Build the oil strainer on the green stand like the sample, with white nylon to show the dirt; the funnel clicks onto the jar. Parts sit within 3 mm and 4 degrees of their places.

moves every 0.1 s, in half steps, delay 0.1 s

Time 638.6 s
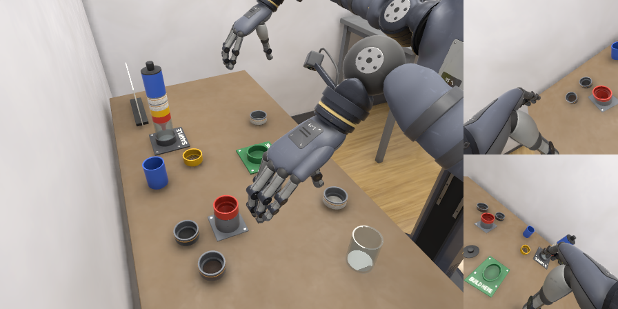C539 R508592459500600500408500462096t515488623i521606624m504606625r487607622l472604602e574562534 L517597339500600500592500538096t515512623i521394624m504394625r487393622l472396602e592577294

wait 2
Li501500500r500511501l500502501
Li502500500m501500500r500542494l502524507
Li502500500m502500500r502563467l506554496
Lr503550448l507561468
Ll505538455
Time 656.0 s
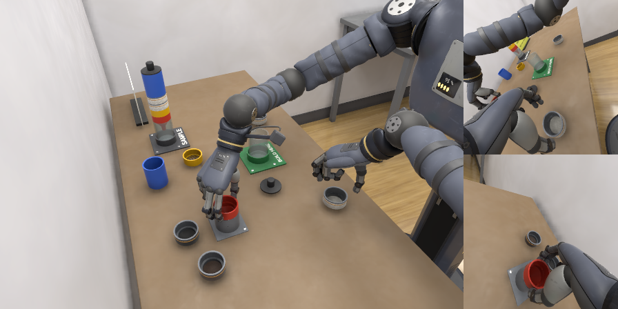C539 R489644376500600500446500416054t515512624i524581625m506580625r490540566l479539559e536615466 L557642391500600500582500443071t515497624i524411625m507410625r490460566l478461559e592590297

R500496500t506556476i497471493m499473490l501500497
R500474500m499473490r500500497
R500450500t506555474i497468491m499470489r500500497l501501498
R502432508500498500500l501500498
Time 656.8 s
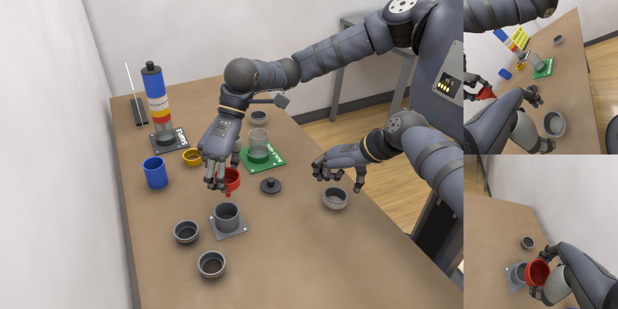C539 R492625384500600500450500414049t514516624i526580625m505580625r491540559l479540554e533609470 L557642390500600500582500443071t515497624i524411625m507410625r490460566l478461559e592590297

R536468599500492498500
R538476601500492498500
R536482601502492498500i495468491r499501499l500501499
R536488603502492498500
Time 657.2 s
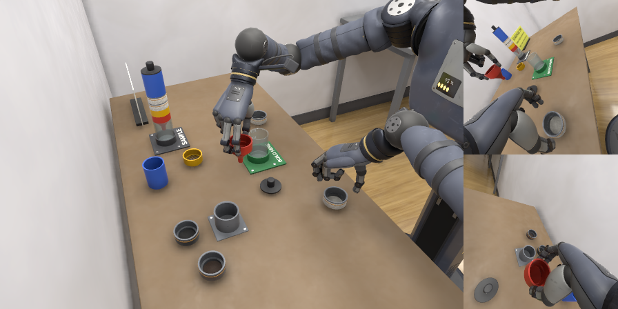C539 R501618409500600500456500410049t514516624i525580625m505580625r490541557l479541552e540605495 L557642391500600500582500443071t515497624i524411625m507410625r490460566l478461559e592590297

R538494603500492498500e556464607
R538502603500492498500r500501499e568454609
R536506599500494500500e574446599
R529508575500494500500
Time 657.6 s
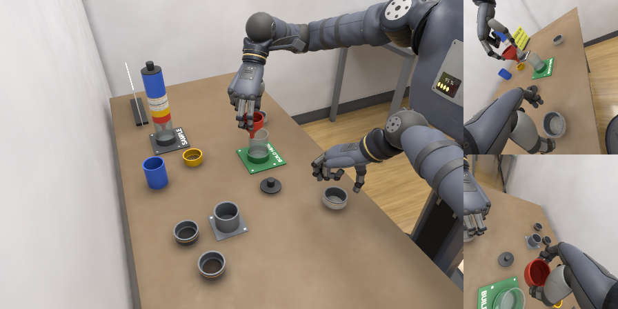C539 R508617428500600500461500408049t514516624i524580625m505579625r490542557l478541551e551599513 L557642391500600500582500443071t515497624i524411625m507410625r490460566l478461559e592590297

R517510548
R508506522502498498500
R502502506
hold
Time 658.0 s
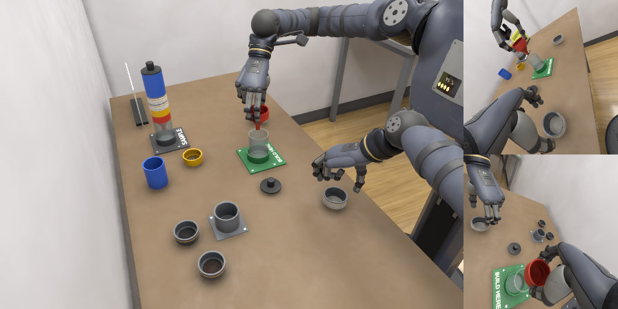C539 R512619438500600500463500407049t514516624i524580625m505579625r490542556l478541551e561590525 L557642391500600500582500443071t515497624i524411625m507410625r490460566l478461559e592590297

hold
R500522502
R500544502
R500556502
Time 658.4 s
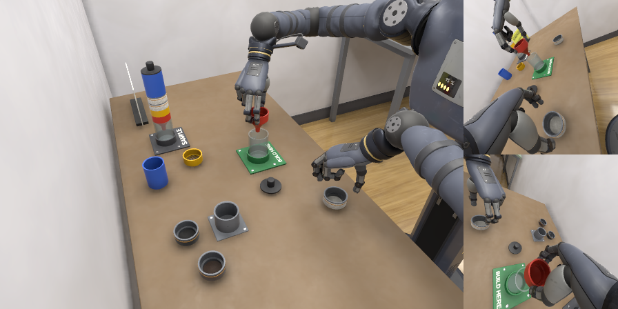C539 R512624438500600500463500407049t514516624i524580625m505579625r490542556l478541551e562590525 L557642391500600500582500443071t515497624i524411625m507410625r490460566l478461559e592590297

R500558500
R502546500
R500530500
R500520500
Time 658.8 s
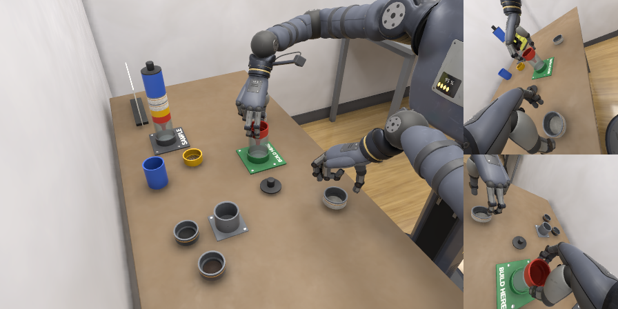C539 R512633438500600500463500407049t514516624i524580625m505579625r490542556l478541551e564592526 L557642391500600500582500443071t515497624i524411625m507410625r490460566l478461559e592590297

R502520500
R500526500
R500534500
R500538502
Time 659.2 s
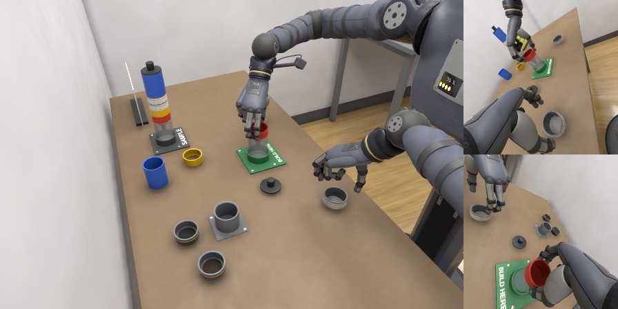C539 R512634438499600500463499407049t514515624i524579625m505578624r490542556l478541551e564593526 L558642391500600500582500443071t515497624i524411625m507410625r490460566l478461559e592590297

R500540502
Ri497470493m500472491r500501499
R502534502
R502524504
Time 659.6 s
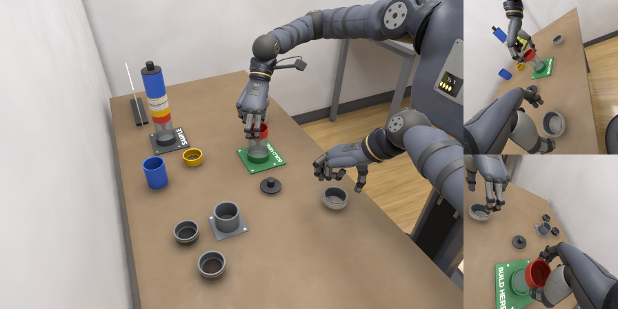C539 R512635437498600499463499407049t514515624i524578625m504578624r490543556l478541551e564593526 L558642391500600500582500443071t515497624i524411625m507410625r490460566l478461559e592590297

R500512504
R500502502
R500492502
R502484502
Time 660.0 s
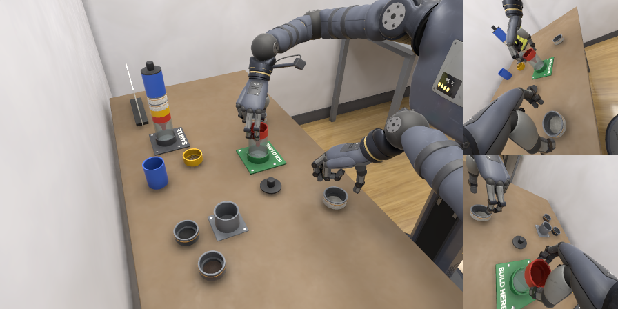C539 R511634438500600500463500407049t514515624i524579625m504578625r490543556l478541551e564592526 L557642391500600500582500443071t515497624i524411625m507410625r490460566l478461559e592590297

R502482500
R502488500
hold
R500498502
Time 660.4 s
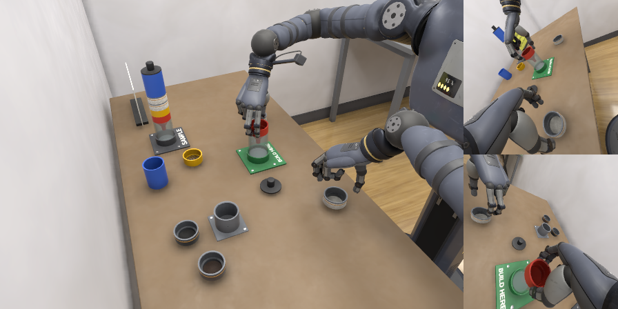C539 R512631438500600500463500407049t514515624i524579625m504578625r490543556l478541551e563592526 L557642391500600500582500443071t515497624i524411625m507410625r490460566l478461559e592590297

hold
R500500502t505545485i498477495m501478493
R500506502t501516497i499492499m501492498
R502512500t500499500i500501500m500501500
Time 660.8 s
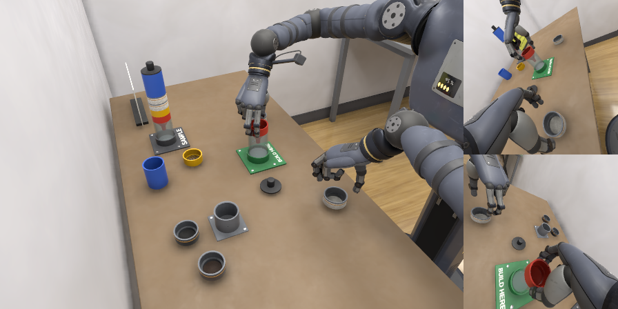C539 R511632438500600500463500407050t514514624i524579625m505579625r490543556l478541551e564592526 L557642391500600500582500443071t515497624i524411625m507410625r490460566l478461559e592590297

R502514500t500498500i500502500m499502500
R500512502t500497500i500503500m499503500
R500508500500498500500t500497499i500504500m500503500
Rt501489499i499512500m501511500r500498504l500499502
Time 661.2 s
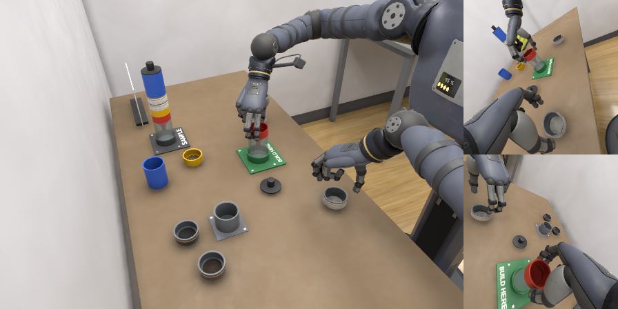C539 R512634438500600500464500407057t513511624i524583625m504582625r490543556l478541551e564592526 L557642391500600500582500443071t515497624i524411625m507410625r490460566l478461559e592590297

R500500500500498500500t501490500m502510500r500499504l500498505
R500498500500496500500t501494501i500505500m502505500r500498507l500499504
R500498500500496500500t501500501i500498500
R500494500r500500503l500500502
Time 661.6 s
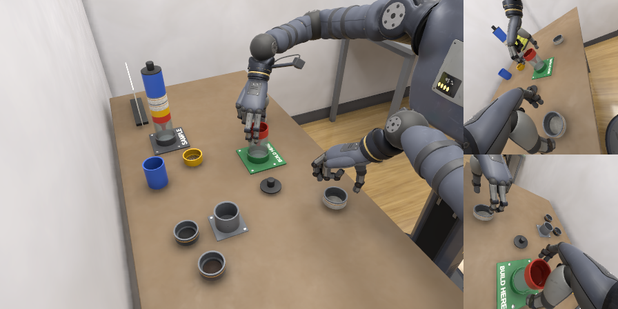C539 R512634438500600500466500406075t515502624i524592625m506591625r490540563l478540556e564593525 L557642391500600500582500443071t515497624i524411625m507410625r490460566l478461559e592590297

R498468500r500500502
R486442500t500501500r500500502
R452448497l501500502
R418472497500502500500r500500502
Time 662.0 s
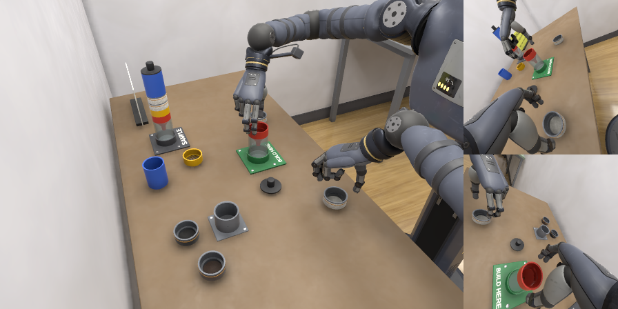C539 R509626438500600500466500406072t515503624i524590625m506590625r490540565l478540557e562592525 L557642391500600500582500443071t515497624i524411625m507410625r490460566l478461559e592590297

R398498496
R392518496l500499501
R394532496
R398542496500502502500
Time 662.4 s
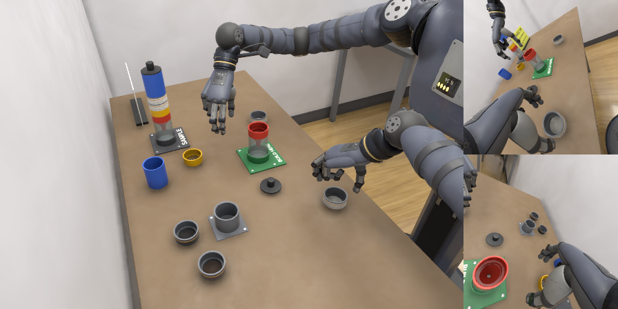C539 R486627437501600500465500406072t515504624i524590625m506590625r490540566l479539559e551601512 L557642391500600500582500443071t515497624i524411625m507410625r490460566l478461559e592590297

R404554496
R414560498502502502500
R436554501502502502500
R460540499500502502500
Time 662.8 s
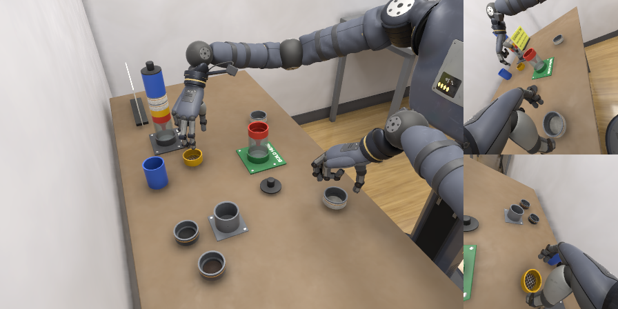C539 R466638437501600500464500407072t515504624i524590625m506590625r490540566l478539559e541605497 L557642391500600500582500443071t515497624i524411625m507410625r490460566l478461559e592590297

R482522502
hold
hold
hold
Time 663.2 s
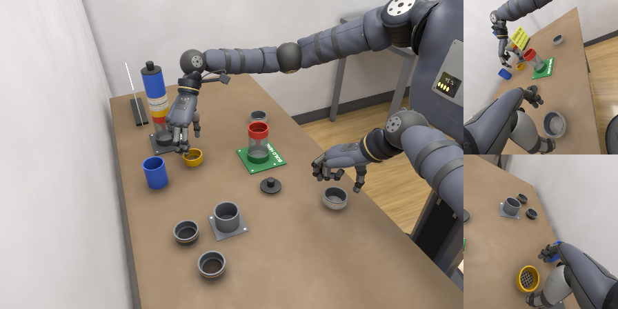C539 R463642437500600500464500407072t515504624i524590625m506590625r490540566l478539559e539606492 L557642391500600500582500443071t515497624i524411625m507410625r490460566l478461559e592590297

R498514500
R498530502
R500546500
R500552500
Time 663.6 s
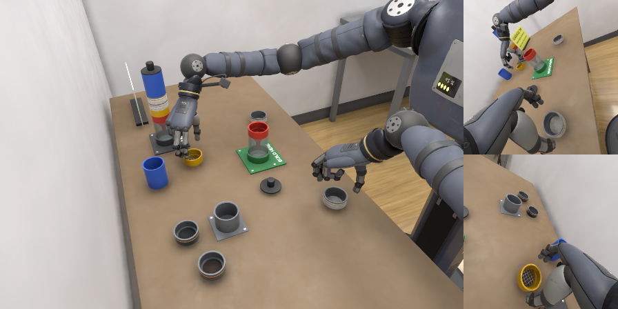C539 R463648437500600500464500407072t515504624i524590625m506590625r490540566l478539559e540608491 L557642391500600500582500443071t515497624i524411625m507410625r490460566l478461559e592590297

R500542500
R502528500
R500512500
R500502500
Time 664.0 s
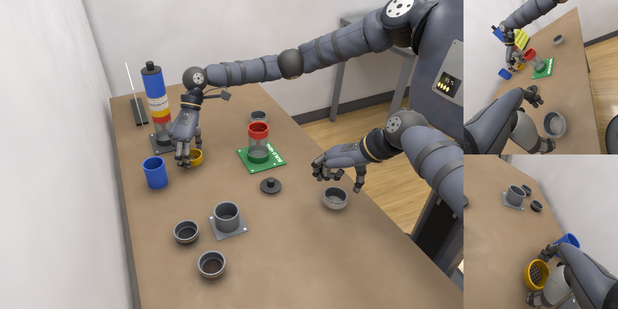C539 R463655437500600500464500407072t515504624i524590625m506590625r490540566l478539559e541610490 L557642391500600500582500443071t515497624i524411625m507410625r490460566l478461559e592590297

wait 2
Rt500504500i500496500m500496500
Rt500505500i500495500m500495500
Rt500505500i500495500m500495500
Rt500505500i500495500m500495500
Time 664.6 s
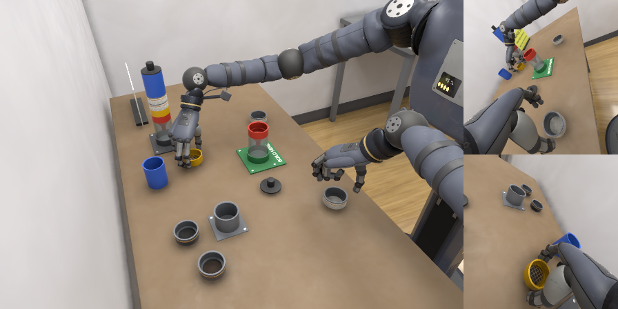C539 R462655437500600500464500407064t515507624i524586625m506586625r490540566l478539559e541610490 L557642391500600500582500443071t515497624i524411625m507410625r490460566l478461559e592590297

Rt500504500i500495500m500495500
Rt500504500i500495500m500495500
Rt500504500i500495500m500495500
Rt500499500i500499500m500495500
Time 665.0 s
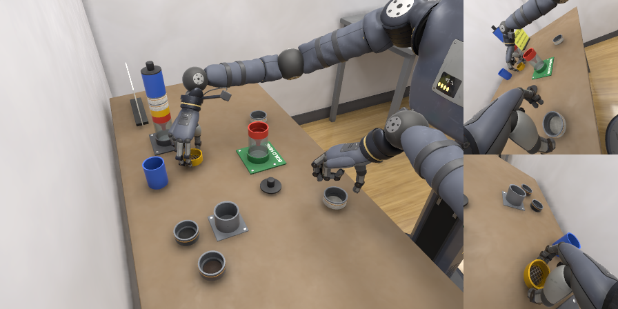C539 R463655437500600500464500407055t515511624i524581625m506581625r490540566l478539559e541610490 L557642391500600500582500443071t515497624i524411625m507410625r490460566l478461559e592590297

Rt500502500i500499500m500499500
Rt500510499i499496499m500498499r500500498l500501499
Rt501518498i499493499m500495499r500500497l501500497
Rt501519498i499492499m500493498l501501497
R500496500500502500500t501518498i499490499m500491498r500500497
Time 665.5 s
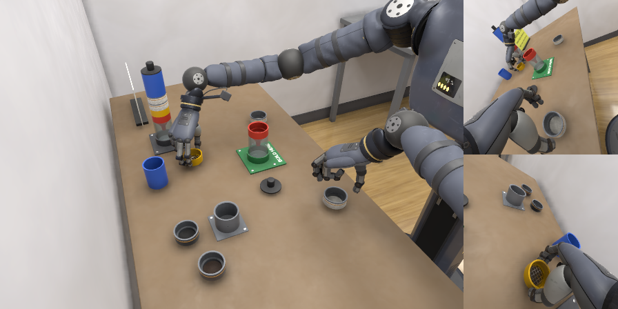C539 R462655437500600500464500407052t515513624i524580625m506579625r490540564l479539557e541610490 L557642391500600500582500443071t515497624i524411625m507410625r490460566l478461559e592590297

R502476500500504500500m500490498r500500497l501500498
R506452500500506500500r500500497l500500498
R518426500500510500500r500500497l500500498
R532410501500514500500
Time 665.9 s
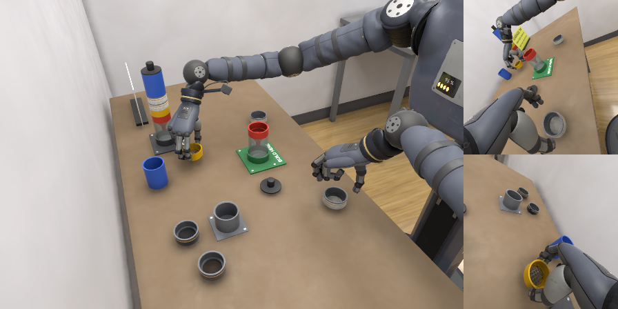C539 R463648437500600500460500408051t515513624i524579625m506579625r490540561l479540555e541609492 L557642391500600500582500443071t515497624i524411625m507410625r490460566l478461559e592590297

R550410503500516500500m500492498r500501497l500501498e517470554
R566418501500516500500
R580434501500516498500
R588446502500518498500r499501498l500501498
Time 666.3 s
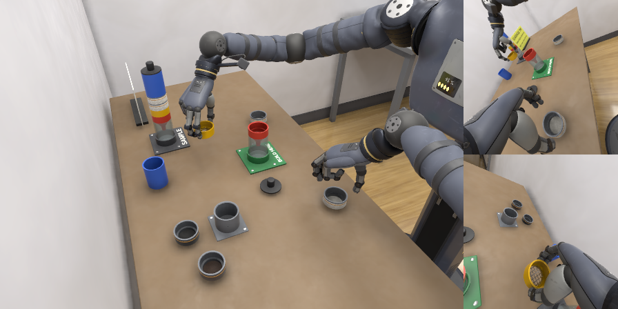C539 R476628437499600500449500414051t515513624i524579625m506579625r491541558l479541553e545603504 L557642391500600500582500443071t515497624i524411625m507410625r490460566l478461559e592590297

R596460502500518498500
R600474502500518498500
R602488502498518500500
R598500502498518500500
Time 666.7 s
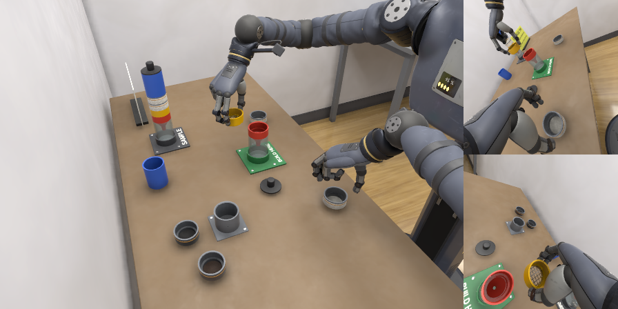C539 R497621437500600500437500422051t515513624i524579625m506579625r490542556l478542551e554597517 L557642391500600500582500443071t515497624i524411625m507410625r490460566l478461559e592590297

R576506501500514498500
R548510499500510498500
R522508498
hold
